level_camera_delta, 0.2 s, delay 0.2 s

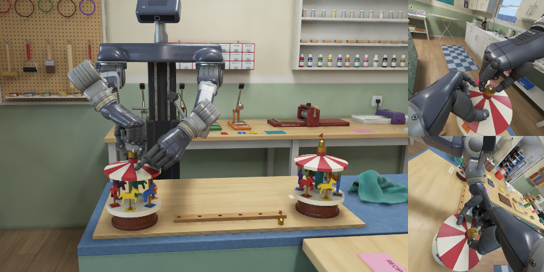R -197 252 973, 3 100 0, 98 -3 -21, 16, tips 17 25 124, 15 68 126, 7 44 70, -10 40 62, -21 41 56. L -167 284 971, -75 66 6, 7 0 100, 43, tips 20 -7 125, 17 -86 126, 6 -44 70, -10 -41 62, -21 -40 56. Base. Camera 470, 0 21 98, 100 -1 0

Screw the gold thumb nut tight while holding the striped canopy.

R500501499500500500492t481506500i519494500m500500499r500500500l500500500 L498512502502501499497t496498500i498502500m500500500r500500500l500500500 B500500500
